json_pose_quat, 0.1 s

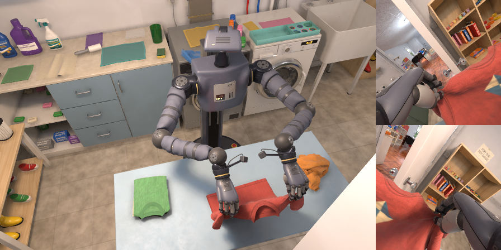R 743 -174 243, 36 0 -93, 93 -1 36, 0, tips 15 44 122, 22 56 126, 4 55 125, -12 49 122, -27 51 109. L 745 74 244, 36 0 -93, -93 1 -36, 0, tips 17 -44 122, 23 -57 126, 5 -55 125, -12 -50 122, -28 -52 109. Base. Camera 1116 -384 1237, -65 11 -75, 23 97 -6
{"right": {"position": [0.743, -0.174, 0.243], "rotation": [0.129, 0.700, 0.691, 0.128], "gripper": 0.000, "thumb": [0.015, 0.044, 0.122], "index": [0.022, 0.056, 0.126], "middle": [0.004, 0.055, 0.125], "ring": [-0.012, 0.049, 0.122], "little": [-0.027, 0.051, 0.109]}, "left": {"position": [0.745, 0.074, 0.244], "rotation": [0.129, -0.691, 0.699, -0.130], "gripper": 0.000, "thumb": [0.017, -0.044, 0.122], "index": [0.023, -0.057, 0.126], "middle": [0.005, -0.055, 0.125], "ring": [-0.012, -0.050, 0.122], "little": [-0.028, -0.052, 0.109]}, "base": [0.000, 0.000, 0.000]}

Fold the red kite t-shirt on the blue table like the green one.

{"right": {"position": [0.750, -0.169, 0.269], "rotation": [0.149, 0.696, 0.687, 0.148], "thumb": [0.019, 0.068, 0.110], "index": [0.020, 0.039, 0.119], "middle": [0.005, 0.047, 0.121], "ring": [-0.012, 0.050, 0.122]}, "left": {"position": [0.752, 0.079, 0.270], "rotation": [0.149, -0.687, 0.695, -0.151], "thumb": [0.019, -0.067, 0.110], "index": [0.020, -0.039, 0.118], "middle": [0.005, -0.047, 0.121]}}
